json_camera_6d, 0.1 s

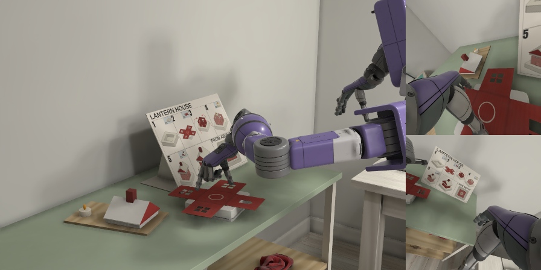R 494 -66 1840, 1 96 28, -60 -22 77, 96, tips 15 -12 123, 21 106 124, 4 106 125, -13 107 122. L 36 157 1757, 0 96 27, 92 -11 38, 71, tips 15 12 123, 15 -105 124, 6 -44 74, -10 -40 66. Base. Camera 725, -1 -96 -28
{"right": {"position": [0.494, -0.066, 1.840], "rotation": [-0.799, 0.173, -0.576, -0.602, -0.216, 0.769], "gripper": 0.096, "thumb": [0.015, -0.012, 0.123], "index": [0.021, 0.106, 0.124], "middle": [0.004, 0.106, 0.125], "ring": [-0.013, 0.107, 0.122]}, "left": {"position": [0.036, 0.157, 1.757], "rotation": [-0.400, -0.249, 0.882, 0.917, -0.112, 0.384], "gripper": 0.071, "thumb": [0.015, 0.012, 0.123], "index": [0.015, -0.105, 0.124], "middle": [0.006, -0.044, 0.074], "ring": [-0.010, -0.040, 0.066]}, "base": [0.000, 0.000, 0.000]}

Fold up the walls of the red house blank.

{"right": {"position": [0.494, -0.066, 1.840], "rotation": [-0.799, 0.173, -0.577, -0.602, -0.216, 0.769], "gripper": 0.096, "thumb": [0.015, -0.012, 0.123], "index": [0.021, 0.106, 0.124], "middle": [0.004, 0.106, 0.125], "ring": [-0.013, 0.107, 0.122]}, "left": {"position": [0.041, 0.175, 1.770], "rotation": [-0.351, -0.261, 0.899, 0.936, -0.108, 0.334], "gripper": 0.071, "thumb": [0.015, 0.012, 0.123], "index": [0.015, -0.105, 0.124], "middle": [0.006, -0.044, 0.074], "ring": [-0.010, -0.040, 0.066]}, "base": [0.000, 0.000, 0.000]}
